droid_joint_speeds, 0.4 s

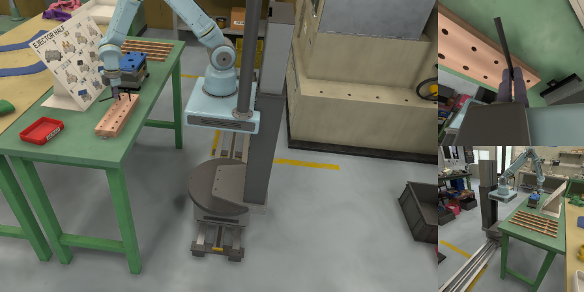R joints -17 35 10 116 -18 31 -24, 480 196 881, 4 4 -100, 77 -64 0, 5. Torso joints 515. Base. Camera -92 1323 1597, 8 -77 -63, -99 -14 4

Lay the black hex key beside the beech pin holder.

[-0.04, 0.03, -0.03, -0.01, -0.02, 0.01, 0.02, 1.00, 0.000, 0.000, 0.000, 0.000]
